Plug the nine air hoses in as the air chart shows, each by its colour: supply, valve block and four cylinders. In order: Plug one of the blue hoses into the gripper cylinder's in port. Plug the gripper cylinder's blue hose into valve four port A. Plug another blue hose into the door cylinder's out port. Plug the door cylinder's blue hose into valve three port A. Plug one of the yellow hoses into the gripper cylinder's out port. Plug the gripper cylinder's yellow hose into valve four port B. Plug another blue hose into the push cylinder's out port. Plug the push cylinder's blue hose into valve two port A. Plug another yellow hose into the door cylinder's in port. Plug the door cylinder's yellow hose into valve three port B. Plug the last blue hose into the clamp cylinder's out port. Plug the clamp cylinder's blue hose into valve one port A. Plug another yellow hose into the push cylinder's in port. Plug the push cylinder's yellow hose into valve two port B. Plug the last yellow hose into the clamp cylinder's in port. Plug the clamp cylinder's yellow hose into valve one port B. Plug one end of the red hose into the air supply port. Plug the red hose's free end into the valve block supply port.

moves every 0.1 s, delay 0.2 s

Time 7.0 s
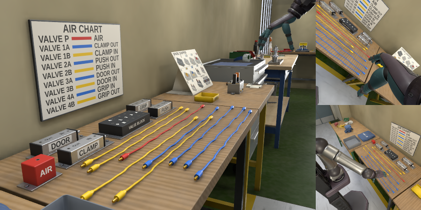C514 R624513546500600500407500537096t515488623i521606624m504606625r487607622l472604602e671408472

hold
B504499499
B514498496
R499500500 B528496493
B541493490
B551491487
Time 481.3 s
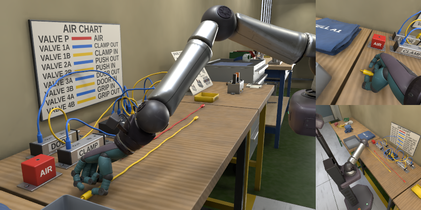C514 R460590394476587458413500549015t517526606i517568608m506544574r490540567l479539560e546492457

hold
hold
hold
hold
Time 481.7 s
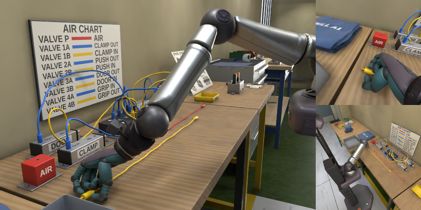C514 R460592394476587458413500549014t517526606i517568608m506544574r490540567l479539560e545494456

R501501500m499500501
R501502500
hold
Rm500500502
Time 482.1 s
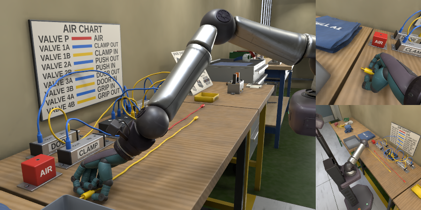C514 R460592394476587458413500549014t517527606i517568608m506544573r490540567l479539560e545494456

hold
hold
Rt500505500i501495500
Rm500500501
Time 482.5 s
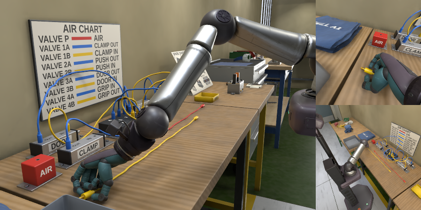C514 R459592394476588458413500549014t518527606i517568608m506543573r490540567l479539560e545495456

Ri501495500
Ri500495500
Ri500495500
Rt499502500i500495500
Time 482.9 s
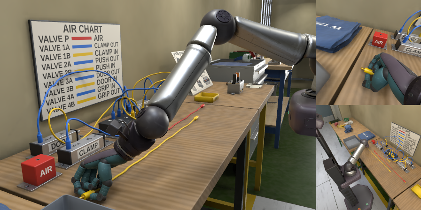C514 R459592394476588458413500549007t518531606i518563608m506543573r490540567l479539560e545495456

Rt499503500i500497500
Rt500499500i500499500
Rt500505497i501494496m500501500r500500498l500501498
Rt501512494i502488493m500500497r500500497l500500497
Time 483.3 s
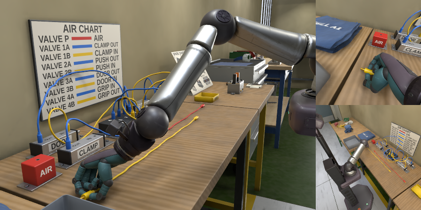C514 R459592394476587458413500549004t518532607i518559608m506543573r490540567l479539560e545495456

Rt502516492i503485491l501500497
Rm500500497r500500497l501501497
Rt502516492i503485491m500500497r500500497l501501497
Rm500500497r500500497
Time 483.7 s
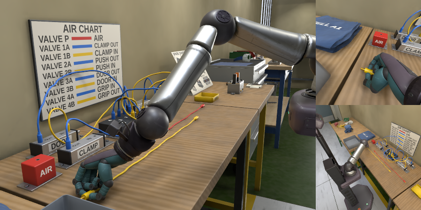C514 R460592394476588458413500549001t518534605i519557607m506543570r490540564l479539557e545495456

Rm500500497r500500497l500500498
Rm500500497r500501497l500500498
R501494501
R501483502m500501498r500501497l500501498
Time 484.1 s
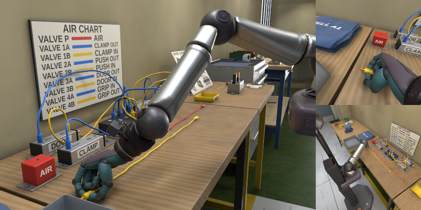C514 R460592394476587458413500549001t518535605i519558607m506543566r490540560l479540554e545495456

R501471507502499501500t501513493i502486492
R501464515505497501500t501509496i501490495m500501498r500501498
R501466522510494502500t501506498i501492497m500501498l500501499e510475512
R501473527514491503500t501506497r500501499
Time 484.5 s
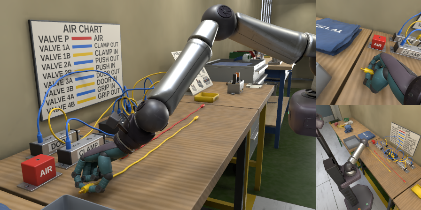C514 R459586395476588459412499548002t518534605i519558607m506544564r490541557l478541551e546491457

R501481529518490503500r500501499
R501485529519489503500i501492495m500500501r500502499
R502488530519489503500
R502488531519488504500
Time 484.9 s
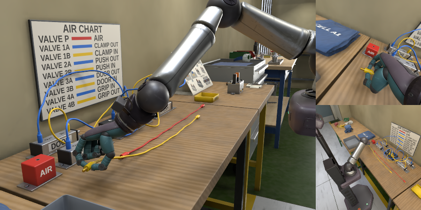C514 R460578405477593472408488538003t518534606i519558608m506545562r490542556l478542551e549483461

R502488530519488504500
R502489530519488504500
R502489530519489504500
R502489530519489504500
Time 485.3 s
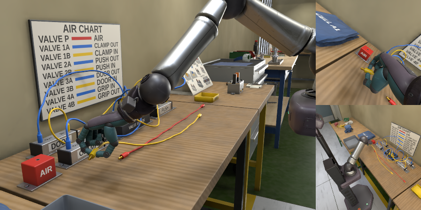C514 R460574416475597491405478520003t518534606i518558608m506545563r490543555l478542551e553476462

R502489530519489503500
R502489530519488503500
R502490531519488503500
R502489531519488504500
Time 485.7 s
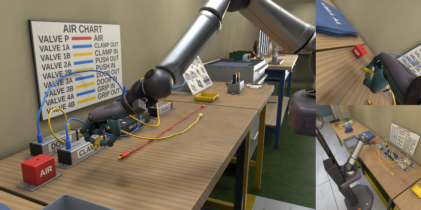C514 R460571427471595510404471501003t518534606i518558608m506545563r490543555l478542551e556471463

R503490530519489504500
R502489530519489504500
R502490530519489504500
R502490531519488504500e506494512
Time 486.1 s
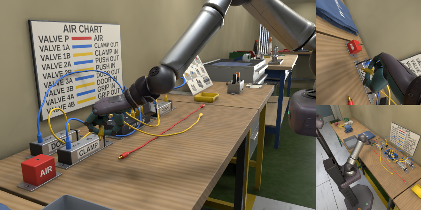C514 R460567439464589527407469480003t518534606i518558608m506545563r490544555l478542551e559467465

R503490531519488504500e506495514
R503491531519488504500
R501493531519488504500
R499495531519489504500
